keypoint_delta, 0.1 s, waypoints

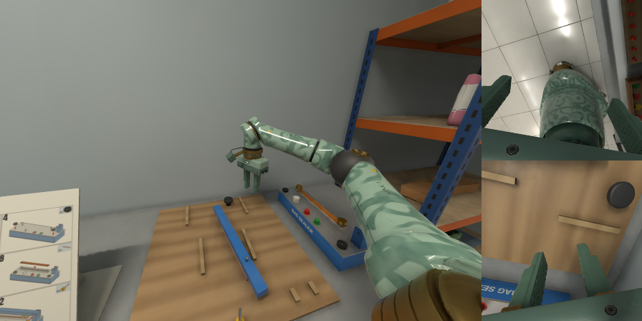R 40 301 528, 0 100 0, -67 -1 74, 35. L -369 360 -223, 6 100 -5, 25 3 97, 110. Base. Head -46 20. Camera 423, 0 35 94, 100 0 0

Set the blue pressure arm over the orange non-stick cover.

R485505495510500504490500496 L502499498497501502497501502 B499500500
